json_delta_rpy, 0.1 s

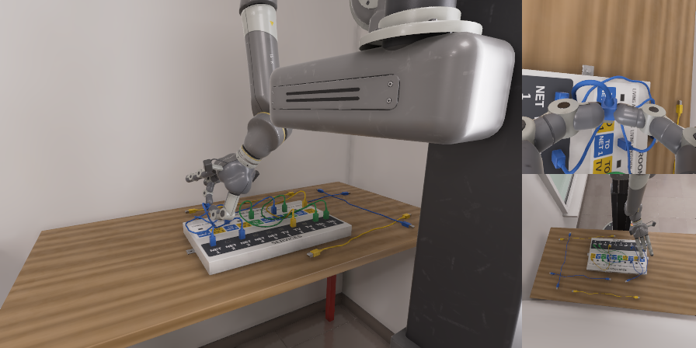R 492 139 135, 51 38 -77, 85 -5 53, 8, tips 0 -17 156, 30 107 171, 0 15 160, -30 108 171. Base. Camera -217 405 404, 83 -50 -23, -52 -85 -1

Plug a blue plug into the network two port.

{"arm": {"position": {"x": -3.9, "y": -4.1, "z": -2.5}, "rotation": {"roll": 3.0, "pitch": 1.0, "yaw": -6.5}, "grip": 0.00, "thumb": {"thumb_x": 0.0, "thumb_y": -0.8, "thumb_z": 1.1}, "middle": {"middle_x": 0.0, "middle_y": -0.2, "middle_z": -1.0}}}
